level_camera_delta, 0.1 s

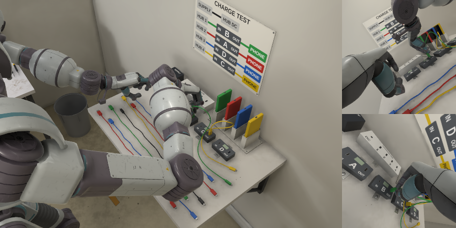R 95 1009 966, 22 93 -30, 81 -1 59, 0, tips 23 52 152, 28 71 153, 9 54 93. L -127 984 1064, 54 82 21, -76 58 -30, 13, tips 25 -34 134, 26 -82 135, 9 -55 93. Base. Camera 1882, 0 73 69, 100 0 0

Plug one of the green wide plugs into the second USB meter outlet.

R499503499499502500500t502507497i500495498m500500500 L500500500500500500501t500500500i500500500m500500500 B500500500
